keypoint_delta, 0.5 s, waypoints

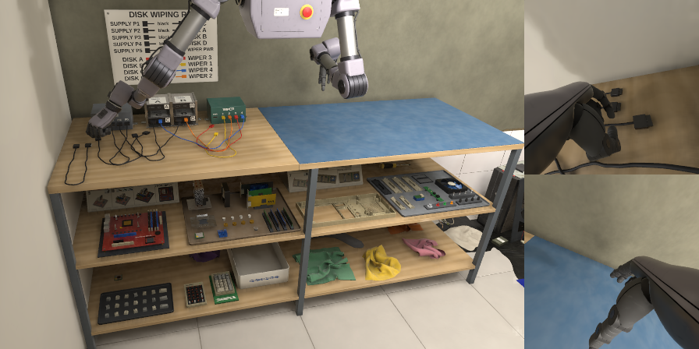R 306 548 1939, 0 100 0, 8 0 100, 96, tips 15 -12 123, 26 105 124, 5 106 125, -16 106 122, -40 102 103. L -657 708 1604, -11 98 14, 71 -2 71, 5, tips 15 -32 108, 22 -60 109, 5 -44 74, -11 -40 66, -27 -38 59. Base. Camera 736, 2 47 88, 100 -3 0

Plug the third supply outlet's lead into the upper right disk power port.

R500500500 L479519517503500497507499507t500500500i500500500m500500500r500500500l500500499 B500500499
